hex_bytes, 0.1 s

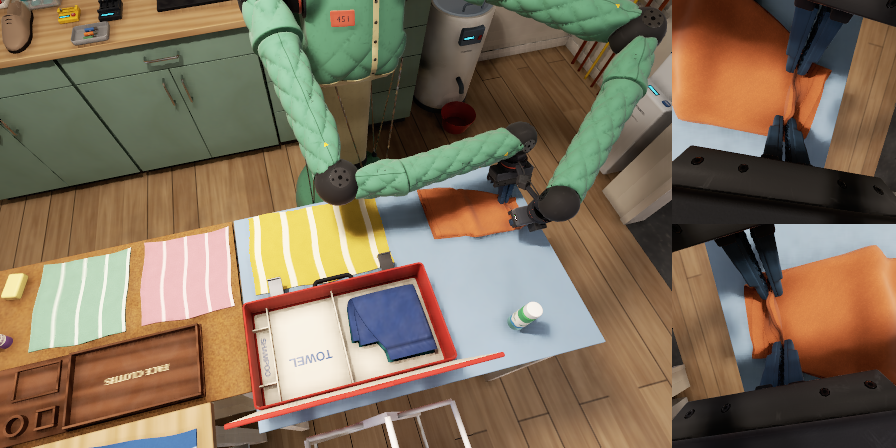R 479 994 632, 7 95 -30, -97 0 -23, 3. L 498 994 553, -7 95 30, 97 0 22, 6. Base. Camera 1836, -3 87 49, 100 3 0

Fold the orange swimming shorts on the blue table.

7F77F57FE800800800D517FB815803800800800CFC800800800
